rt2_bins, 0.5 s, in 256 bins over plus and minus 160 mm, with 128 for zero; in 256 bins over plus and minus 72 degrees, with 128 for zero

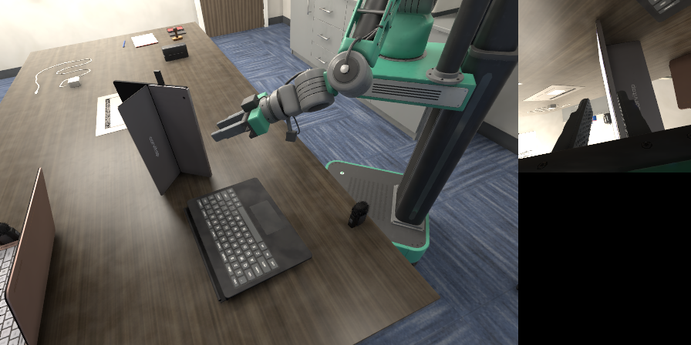R 450 501 165, 87 17 -46, -20 98 -2, 36. Camera 108 988 570, 32 -64 -70, -92 -38 -7

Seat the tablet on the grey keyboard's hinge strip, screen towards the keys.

0 140 140 127 133 111 120 172
